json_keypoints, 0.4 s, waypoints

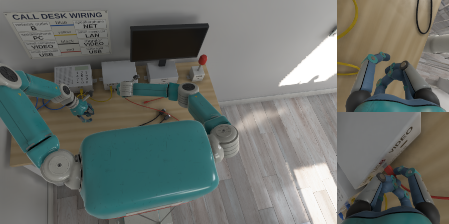R 532 33 39, 51 8 -86, -86 7 -50, 0, tips 0 13 105, 11 0 122, 0 -16 78, -12 0 123. L 368 205 89, -17 -47 -86, -29 -81 50, 0, tips 0 -13 105, 17 0 123, 0 15 78, -17 0 123. Base. Camera -165 91 1196, 40 -22 -89, -21 -97 15
{"right": {"points": [470.9, 24.3, 142.0, 540.7, 32.6, 44.2, 523.5, 34.1, 34.1], "thumb": [0.0, 13.3, 104.9], "index": [11.3, 0.0, 122.3], "middle": [0.0, -15.5, 77.9], "ring": [-12.4, 0.0, 122.7]}, "left": {"points": [388.4, 261.4, 192.7, 365.1, 196.5, 93.9, 370.9, 212.8, 83.9], "thumb": [0.0, -12.8, 105.5], "index": [17.0, 0.0, 122.8], "middle": [0.0, 15.4, 78.1], "ring": [-16.7, 0.0, 122.9]}, "base": [0.0, 0.0, 0.000]}

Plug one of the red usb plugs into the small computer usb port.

{"right": {"points": [473.3, 40.0, 141.6, 543.7, 33.8, 44.1, 526.5, 33.7, 33.8], "thumb": [0.0, 15.9, 102.0], "index": [-8.2, 0.0, 110.5], "middle": [0.0, -17.3, 79.2], "ring": [7.2, 0.0, 110.7]}, "left": {"points": [388.7, 261.5, 192.7, 365.4, 196.6, 93.9, 371.2, 212.9, 83.9], "thumb": [0.0, -15.6, 101.7], "index": [17.2, 0.0, 122.8], "middle": [0.0, 16.8, 78.7], "ring": [-16.6, 0.0, 122.9]}, "base": [0.6, 0.0, 0.000]}
